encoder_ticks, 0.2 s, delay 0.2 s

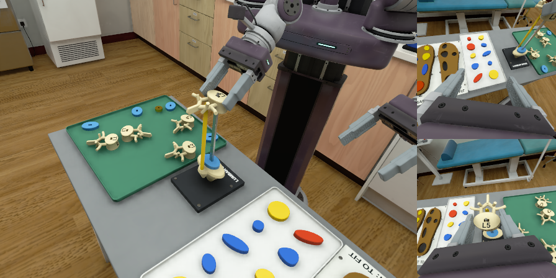R joints -36 -6 80 78 -106 36 -36, 470 -46 264, 76 -15 -64, -20 -98 0, 55. L joints 37 3 72 93 96 47 11, 396 243 218, 61 -46 -65, -63 -77 -5, 94. Torso joints 814. Base. Camera 876 191 532, -66 -41 -63, -57 82 6
1641,1975,2956,2941,845,2457,1637,55,2470,2085,2872,3109,3140,2583,2173,94,814,0,0,2048

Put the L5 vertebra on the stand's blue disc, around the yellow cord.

1654,2163,3065,2737,724,2477,1776,51,2466,2083,2870,3110,3141,2581,2177,94,813,0,0,2048
